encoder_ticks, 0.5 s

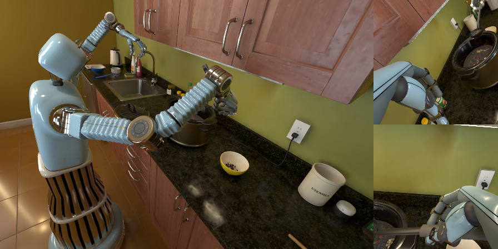R joints 78 82 -28 61 95 -84 28, 605 -410 336, -5 56 -83, 97 -17 -18, 12, tips 17 74 126, 25 105 127, 6 99 126, -11 96 122, -27 99 105. L joints 99 82 -40 64 113 -96 -24, 529 311 419, 0 0 -100, -71 71 0, 46, tips 16 -58 127, 25 -120 127, 6 -121 127, -11 -121 123, -27 -124 106. Torso joints 371. Camera 25 -849 652, 58 63 -52, 78 -61 13
2937,2983,1730,2747,3129,1095,2367,12,17,74,126,25,105,127,6,99,126,-11,96,122,-27,99,105,3178,2977,1598,2775,3335,959,1774,46,16,-58,127,25,-120,127,6,-121,127,-11,-121,123,-27,-124,106,371

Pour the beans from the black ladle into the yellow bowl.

2936,2984,1731,2746,3131,1095,2367,0,19,86,121,23,90,122,6,99,126,-11,96,122,-27,99,105,3177,2977,1598,2774,3335,959,1774,46,16,-58,127,25,-120,127,6,-121,127,-11,-121,123,-27,-124,106,371
